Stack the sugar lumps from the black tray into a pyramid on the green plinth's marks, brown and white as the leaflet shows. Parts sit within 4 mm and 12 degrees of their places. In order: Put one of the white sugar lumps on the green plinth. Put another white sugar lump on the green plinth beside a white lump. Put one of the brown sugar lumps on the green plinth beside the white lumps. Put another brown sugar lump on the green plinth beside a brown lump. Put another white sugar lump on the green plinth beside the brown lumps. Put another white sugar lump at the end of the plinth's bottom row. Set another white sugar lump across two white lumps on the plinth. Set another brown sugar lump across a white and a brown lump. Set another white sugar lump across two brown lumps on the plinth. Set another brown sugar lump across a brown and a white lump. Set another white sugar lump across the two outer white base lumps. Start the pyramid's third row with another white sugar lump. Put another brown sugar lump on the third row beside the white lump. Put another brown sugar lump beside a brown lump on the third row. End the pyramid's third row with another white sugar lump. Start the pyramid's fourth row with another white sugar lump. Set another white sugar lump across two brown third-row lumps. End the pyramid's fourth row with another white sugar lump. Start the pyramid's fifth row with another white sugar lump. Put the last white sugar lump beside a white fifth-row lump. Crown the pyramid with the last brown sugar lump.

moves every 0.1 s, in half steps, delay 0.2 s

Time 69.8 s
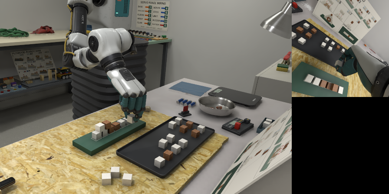C520 R493574410500600499577500436006t515532624i515562625m507544567r491540559l479540553e437551489

R451506538503496500500
R471512523
R488514511m500501499r500501499l500501499
R499510504500500500500
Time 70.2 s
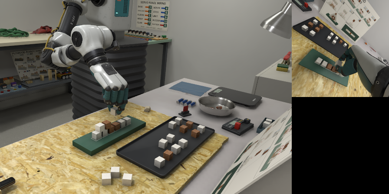C520 R481574419500600500579500439006t515532624i515562625m507544564r490541557l479541552e416552491

hold
hold
hold
R497508503
R497520503
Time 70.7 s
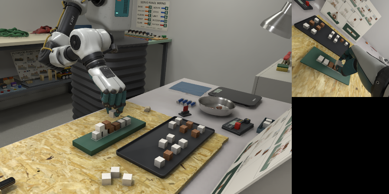C520 R480576419500600500579500439006t515532624i515562625m507544563r490542556l478541551e413552492

R499530504
R500528503
R500522503
R500514503
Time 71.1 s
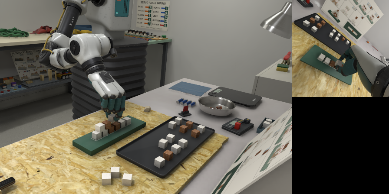C520 R480581419500600500579500439006t515532624i515562625m507545563r490542556l478541551e413553494

hold
hold
hold
Rt500507498i501493498r500501500
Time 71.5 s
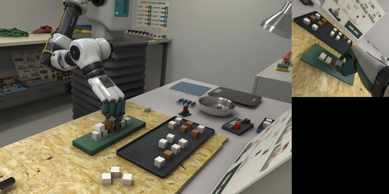C520 R480583419500600500579500439006t515532624i515562625m507544563r490542556l478541551e414554495

Rt500502499i500498499
Rt500499500i500501500r500499500
R499498502t500497500i500503500r500499500
R499496502t500497500i500503500
R500490503
R500476503i500502500m500499503r500499502l500499501
R505462504t500499500m500499506r500498503l501497503
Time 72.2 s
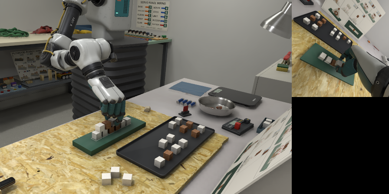C520 R480583419500600500579500439010t515529624i515564625m507545563r490542556l478541551e414554495

R527454504500502500500t500498501i500502501m499499508r500499506l501498505
R557454506500504500500
R587468507500506500500m500500505r500500503
R603484510499506502500m500500502r500500502l500501503
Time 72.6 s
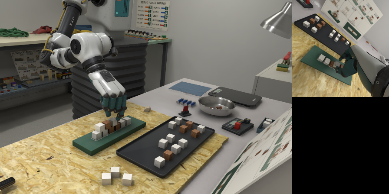C520 R482578419500600500579500439013t515527624i515566625m507543568r490540559l479539554e415554493

R609498509499506502500m500500502r500500502
R609504509499506502500m500501502r500500502l500500503
R609508509500506500500r500500502
R606510509498508499500r500500502
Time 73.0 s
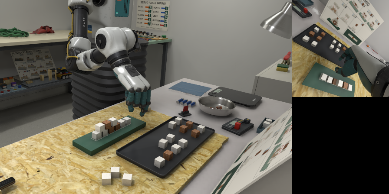C520 R501574420500600500576500435014t515526625i515568626m506543572r490540563l479540558e441556496

R606510509497508500500
R606510509497506500500
R605512508499506502500
R595518508500506500500
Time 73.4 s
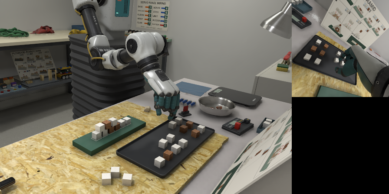C520 R522577422500600500573500432015t515526625i515568626m507544574r490540566l479539559e463553500

R577522507498506499500
R556526507
R532524505
R513520503
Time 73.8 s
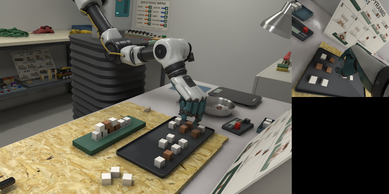C520 R542581423499600501571501429015t515526625i515568626m507544574r490540566l479539559e477544502

R503510500
hold
hold
hold
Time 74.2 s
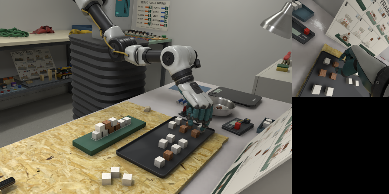C520 R546585423499600500570500429015t515526625i515568626m507544574r490540566l479539559e480542502

R499508502
R499520502
R499526502500498500500
R502518501
R500510503
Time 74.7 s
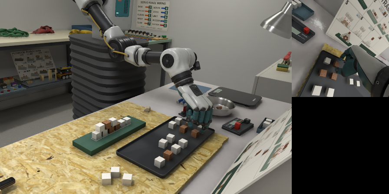C520 R546588423500600500570500429015t515526625i515568626m507544574r490540566l479539559e479542502

R500500503
hold
hold
hold
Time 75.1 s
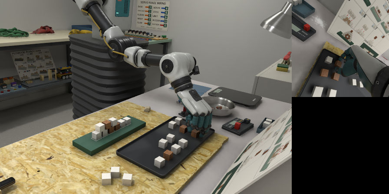C520 R546591423500600500571500429015t515526625i515568626m507544574r490540566l479539559e479542502

Rt500506500i500494500
R500498503
Rt500506500i500494500
Rt500504499i500495499
Rt501507498i501491498m500500498r500500498l500500499
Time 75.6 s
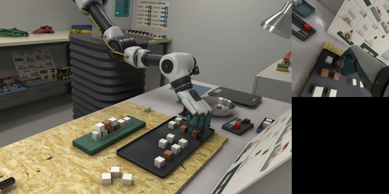C520 R546591423500600500571500429008t515530625i515563626m507544574r490540566l479539559e479542502

R500494503t501510497i502489496m500500497r500500497l501500497
R500480503t501508498i502491497
R496460502t501509498m500500497r500500497
R472440503500498500500t501511497i501491497m500500497r500500497l500500498
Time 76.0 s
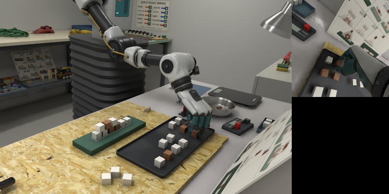C520 R546591423500600500571500429006t515531624i516561626m507544572r490540564l479539558e479542502

R443432503500496500500t501513497i501489497m500500497l500500498
R412442503500494500500t501512497m500500497r500500497l500501498
R392456505500492500500m500500497r500500497l501501498
R382472505502492501500t501509497i501489497m500500497l500501498
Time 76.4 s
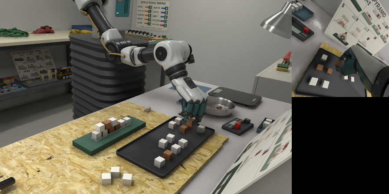C520 R539580423500600499572500431006t515532624i515561626m507544569r490540561l479539555e476545502

R381476506502492501500t501507498i501492498m500500497r500501498l500501498
R380480505503492500500t501505498i501494498
R380482505503494500500t501505499i501495499m499500500r499502500l500500501
R382484505502494501500t501504499i501496499m500500502r499501502
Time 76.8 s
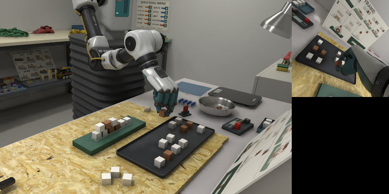C520 R516574424500600499575500434007t515531624i515561626m507544565r490540558l479541553e459554501

R388488507500494500500t501507498i501494498m500500503r500500503l500499502
R402496505500494500500i501493498m500500501r500500501
R424506505l501500500
R455516504502498501500t500509498i501491497m500500499r500501499
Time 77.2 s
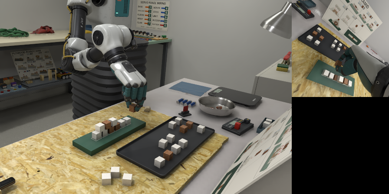C520 R493572424500600499578499438007t515531624i516562626m507544567r490541560l478540554e433558496

R479520504t501512497i502488496m500500498r500501498l500501498
R496512502i502487496m500500497r500501498
Rr500501498l500501498
Rm500501498r500501498l500501498
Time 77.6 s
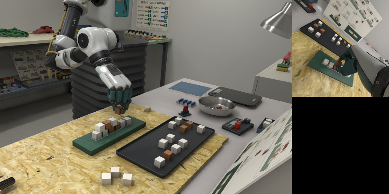C520 R484576425500600500579500439006t515531624i516561625m507544566r490542558l478541553e417556496

Ri501489497
hold
R500502503t501510497i501490497
R500512503t501508498i501491497
R500522503t500507498i501492497
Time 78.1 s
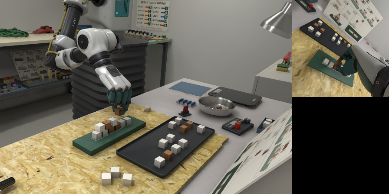C520 R484576424500600500579500439007t515532624i515561626m507545563r490543556l478542551e417556496

R499526502t501506499i501493498m500499501r500500501l501499501
R499524502498498499500t501507498m500499502r500499501
R500516503t501511497i502490497
R500508503i502489497m500501500r499500500
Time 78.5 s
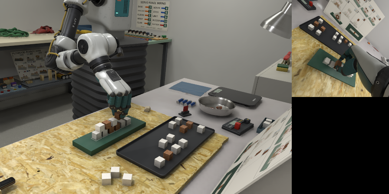C520 R484580424500600500579500439007t515531624i515561625m507545563r490543556l478542551e417557497

Rm500501499r499501499l500501499
hold
hold
Rt500505499i500495499
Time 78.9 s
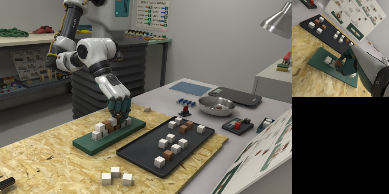C520 R484583424500600500579499439007t515531624i516561626m507545564r490543557l478542551e417557498

R500496503t500501500i500501500r500500501l500499501
Rt500498500i500502500
Rt500496500i500504500
R500494503t500494500i500506500m500500502r500499502l501500501
R500488503m500499506r500500503l501499504
R500474503t500498500i499502500m500499505r500498506l501499503
R507460498m500497505r500499504l500499502
